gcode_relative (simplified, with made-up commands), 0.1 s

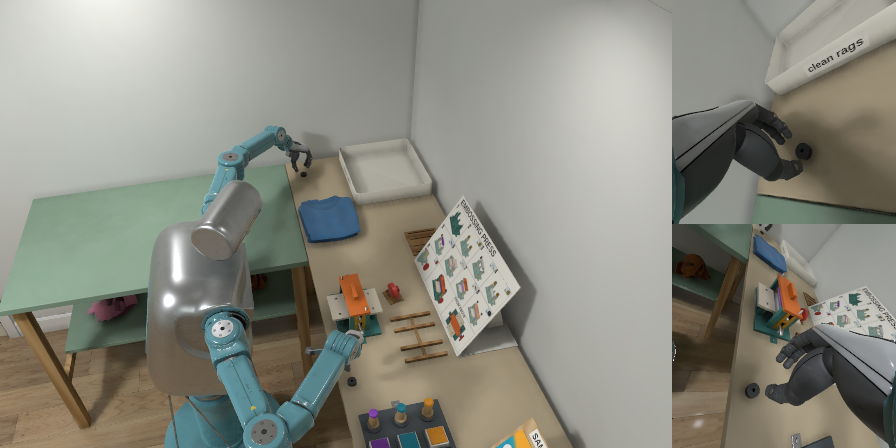R 426 -247 100, 1 1 -100, 54 84 1, 37, tips 15 21 124, 24 73 125, 6 73 125. L 458 787 43, 0 0 -100, -87 -49 0, 37, tips 15 -21 125, 24 -73 126, 6 -73 126. Base. Camera 218 -1194 1423, 14 75 -65, 98 -21 -3

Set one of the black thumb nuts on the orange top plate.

T1 G91 G1 X-0.4 Y-0.8 Z0.1 A0.0 B0.0 C0.0 S37.0
T2 G91 G1 X0.0 Y0.0 Z0.0 A0.0 B0.0 C0.0 S37.3
